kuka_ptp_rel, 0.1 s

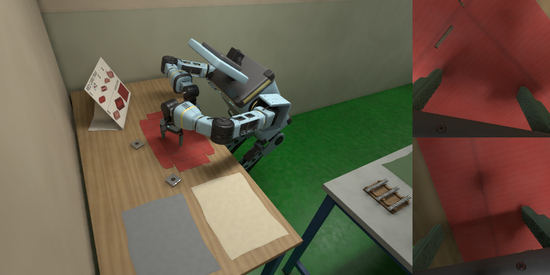R joints 137 23 -95 122 96 -85 6, 398 -48 831, 5 0 -100, 100 3 5, 110. L joints 134 19 -96 89 -81 87 -78, 539 55 827, -2 0 -100, 54 -84 -1, 107. Torso joints 269. Base. Camera 878 1029 1688, -38 -68 -63, -89 45 6

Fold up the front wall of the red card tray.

R: PTP_REL {A1 -0.05, A2 -0.38, A3 0.04, A4 -0.29, A5 -0.01, A6 -0.01, A7 0.10}
L: PTP_REL {A1 -0.09, A2 -0.95, A3 -0.09, A4 -1.93, A5 0.22, A6 0.04, A7 3.45}
L: GRIP(109.6)
